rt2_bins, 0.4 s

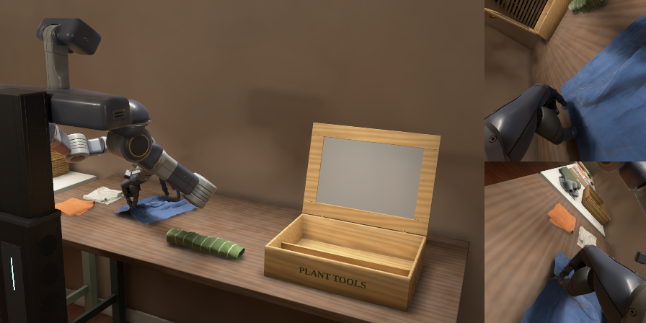R 430 83 878, 9 1 -100, 10 100 2, 0, tips 14 36 125, 17 50 125, 7 45 63, -10 43 56, -22 42 51. L 647 44 865, 24 -4 -97, 10 99 -2, 31, tips 15 -15 124, 15 -78 126, 6 -44 74, -10 -40 66, -21 -39 59. Base. Camera -1009 -1137 1538, 86 44 -25, 46 -89 2

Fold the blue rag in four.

0 128 128 128 128 128 128 255 128 128 128 128 128 128 128 128 128 128 128 128 128 128 128 129 125 114 129 131 128 173 128 128 128 128 128 128 128 128 128 128 128 128 128 128 128 128 128 128
